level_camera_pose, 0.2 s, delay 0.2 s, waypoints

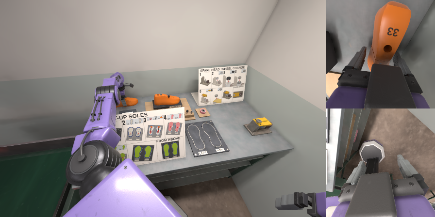R 377 416 -10, 0 100 0, 75 0 -66, 94. L -325 609 690, 0 100 0, -24 0 97, 80. Base. Head 41 45. Camera 647, 0 71 70, 100 0 0
R594604248500600500575500434094 L419652423500600500476500597080 B500500500 E500500

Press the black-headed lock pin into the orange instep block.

L419639423500600500477500597080
